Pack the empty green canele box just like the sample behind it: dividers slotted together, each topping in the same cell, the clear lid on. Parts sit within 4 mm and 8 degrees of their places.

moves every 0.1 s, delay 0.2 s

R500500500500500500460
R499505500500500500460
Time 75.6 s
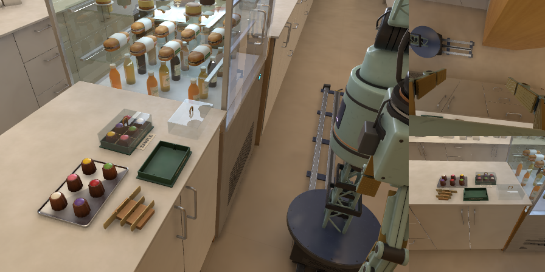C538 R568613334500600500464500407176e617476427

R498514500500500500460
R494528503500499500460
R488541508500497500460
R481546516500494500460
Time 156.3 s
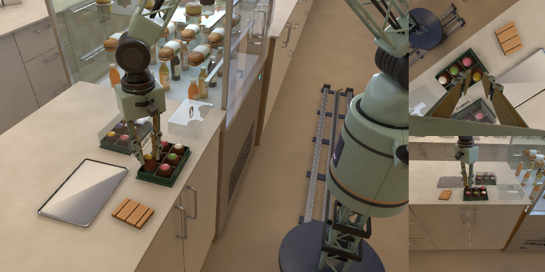C538 R456666443501600500411501455036e526487452

R500506500500500501512
hold
hold
hold
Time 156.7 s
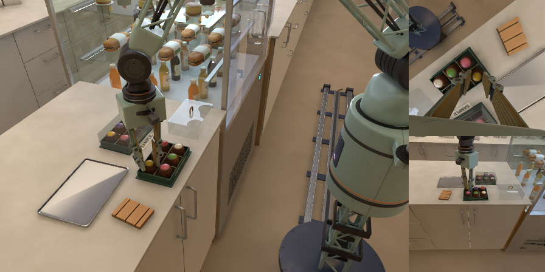C538 R456672443500600500411500455036e523491452

hold
hold
R500492500
R500481501500500500478
R502466504500502500500
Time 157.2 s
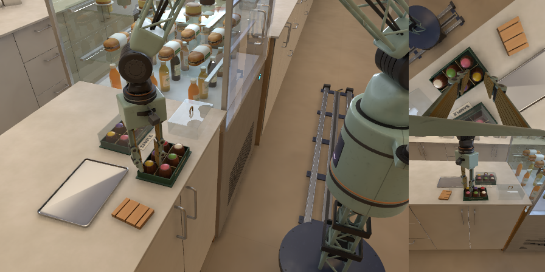C538 R456672443500600500411500455048e523490452

R505459510500504500500
R510465523500508499500
R515477536500511499500
R518491546500515499500
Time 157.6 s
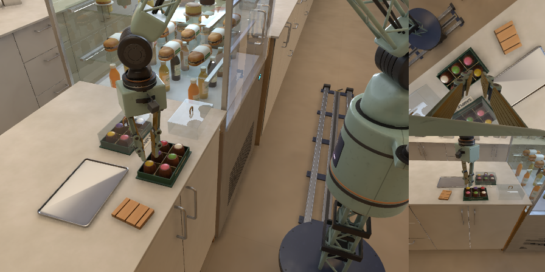C538 R457660445499600500409499458026e530483453

R522496551500517499500
R523498552501517499500
R523499553501517499500
R523499553501518499500
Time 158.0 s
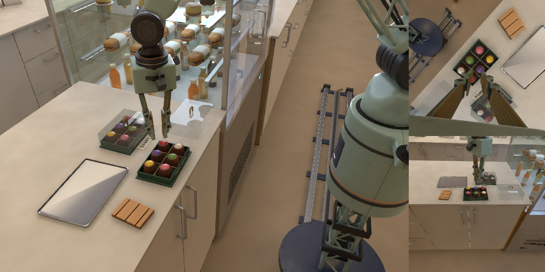C538 R465654462499600499403499476026e537475464

R522498553501518499500
R522498553501517499500
R523499552502517499500
R522501552502517499500
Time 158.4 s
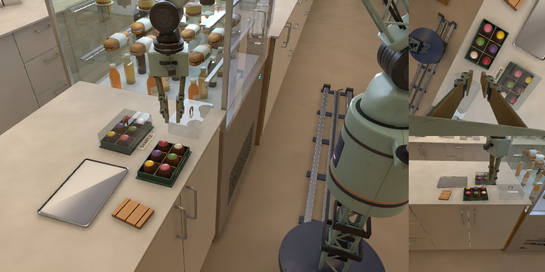C538 R474653484499600499400499502026e542471478

R521501550502516499500
R517503542501513499500
R514504532501510499500
R509504519502506499500
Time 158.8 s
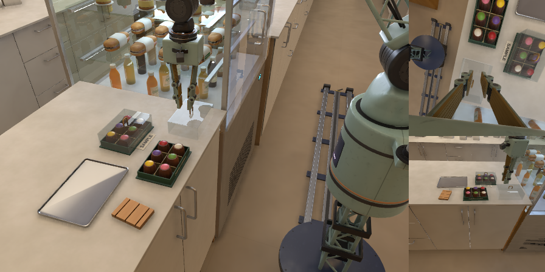C538 R484653505499600499403499525026e547469491

R504502509
R501504503
R500508501
R499508500
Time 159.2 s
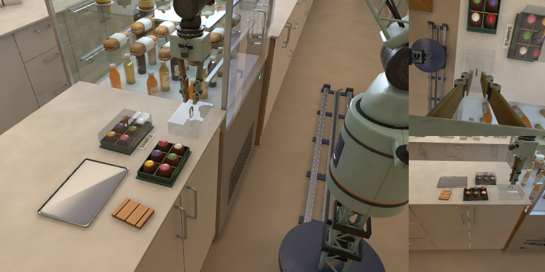C538 R488654514499600499406500535026e548469497

R499505499
hold
hold
hold
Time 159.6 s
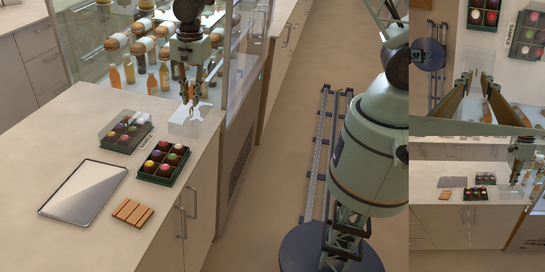C538 R488657515500600500406500535026e546471497

R501504500
R501510499
R500516498
R500518499
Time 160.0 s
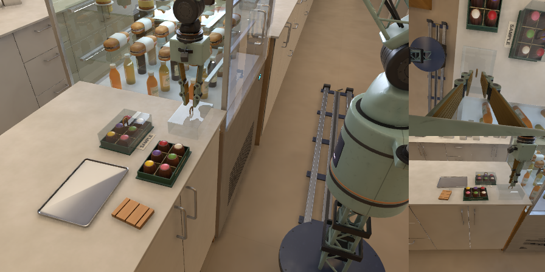C538 R488658515500600500406500535026e546471497

R500514500
R500508500
hold
R500500500
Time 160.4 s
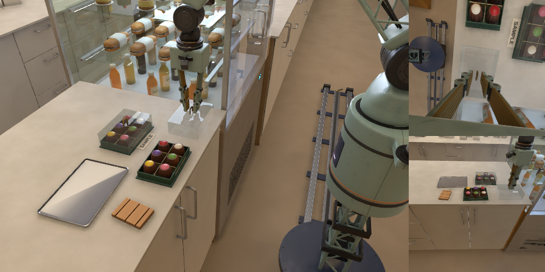C538 R488664514500600500406500535026e541475498

R500500500500500500474
R500500500
R500500500
hold
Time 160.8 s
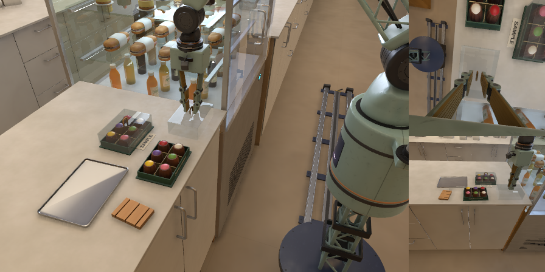C538 R488665514500600500406500535025e541476498

hold
hold
hold
hold
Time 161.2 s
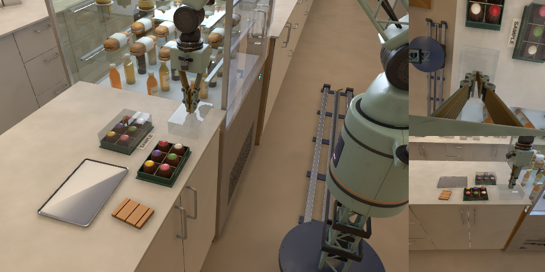C538 R488665514500600500406500535004e541476498

R500493500
R500484499
R499470496
R496463489
R492468476
R487480463
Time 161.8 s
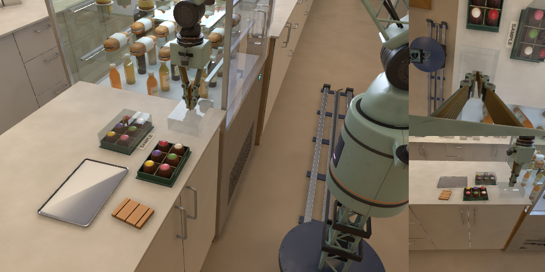C538 R488658514499600500406499535004e545472496

R484492454500499499500
R483497450
R483500449
R483501449498499501500
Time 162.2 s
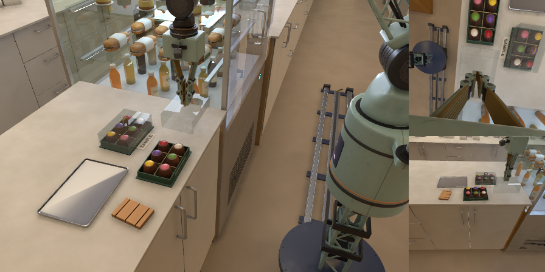C538 R483649500500600501406500534004e549467486

R484501449
R483501450
R483502451498499500500
R485504454
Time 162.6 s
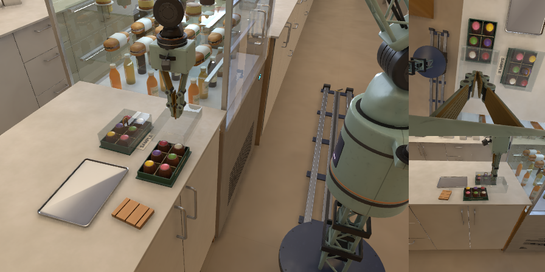C538 R476649479500600502406500533004e545468473

R488504463
R492504475
R495503486
R498502493
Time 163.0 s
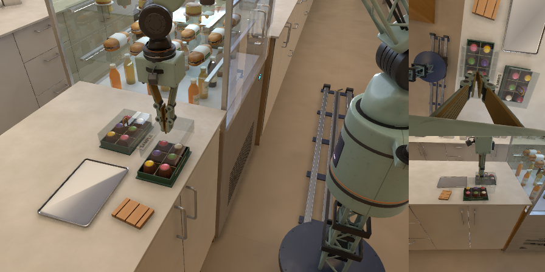C538 R470650461501600502405500532004e541472462

hold
hold
hold
hold
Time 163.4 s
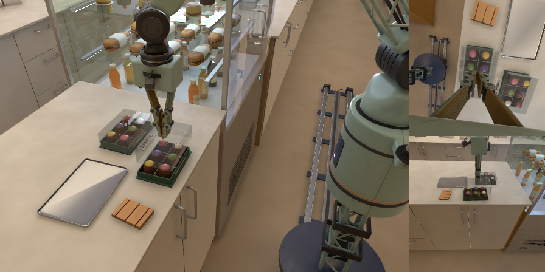C538 R468650457500600500405500532004e540473461

hold
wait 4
R498503496
R497507492500499500500
R497513492
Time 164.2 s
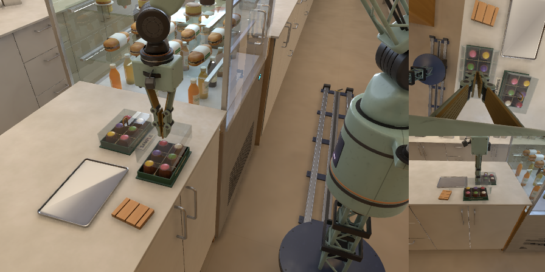C538 R468651457500600500405500532004e540472461

R498515494
R499512497
R500507499
R500502500500500501500
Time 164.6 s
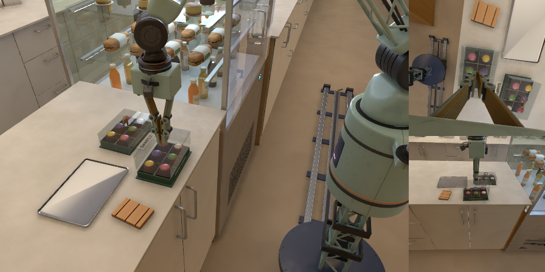C538 R467656454501600500405501531004e537476459

hold
hold
hold
R501501500
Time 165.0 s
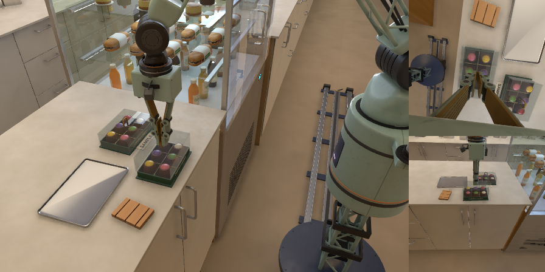C538 R467657454500600500405500531004e536476459

R501503500
R501504500
R500505500
R500506500
R500507500
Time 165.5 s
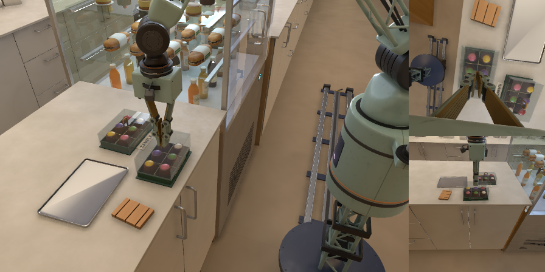C538 R467658454500600500405500531004e536477459

R500506499
R500505500
R500506500
R500506500
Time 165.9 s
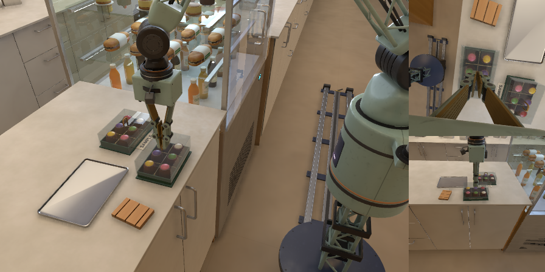C538 R467660454500600500405500532004e534478458

R500505500
R500505500
hold
R500502500
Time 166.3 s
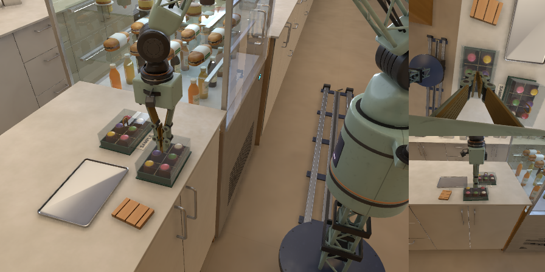C538 R467663454500600500405500532004e533480458

R500500500
hold
hold
R500500500500500500520
hold
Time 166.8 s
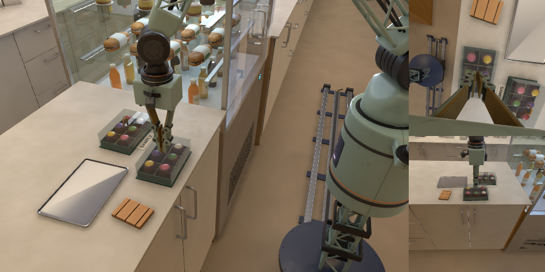C538 R467664454500600500405500532004e532480458

hold
hold
hold
hold
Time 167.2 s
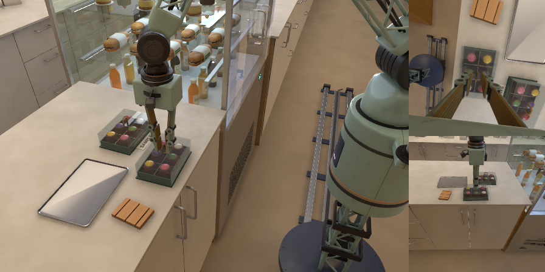C538 R467664454500600500405500532026e532480458

R500495500
R500486500
R504473500500500500540
R512461500500500500540
R524457501500500500540
R538460503500500499540
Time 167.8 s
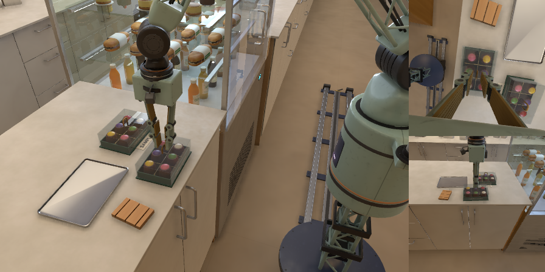C538 R468658454500600500405500532026e536477459

R543468503500500499540
R541474503500500499540
R530481502500500498540
R517489501500500498540
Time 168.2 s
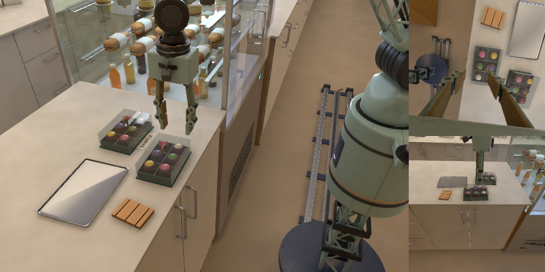C538 R481642455498600500405498532079e553462460

R507496500500500497540
R503500500500500498540
R500501500500500498540
R500501500
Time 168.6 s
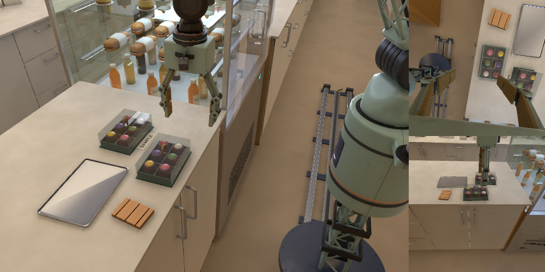C538 R490636455498600500405498532136e561457460

hold
hold
hold
hold
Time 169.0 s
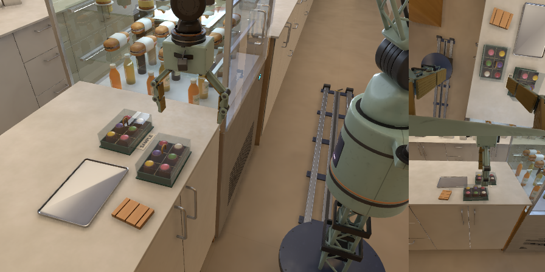C538 R490636455500600500405500531176e561457460

hold
hold
hold
hold
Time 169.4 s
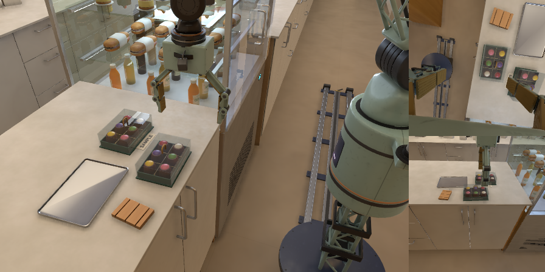C538 R490636455500600500405500532176e561457460

hold
hold
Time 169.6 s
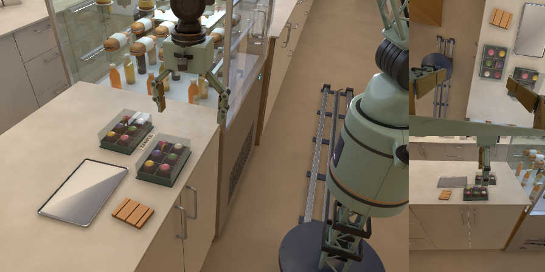C538 R490636455500600500405500532176e561457460

hold
hold
hold
hold
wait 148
done
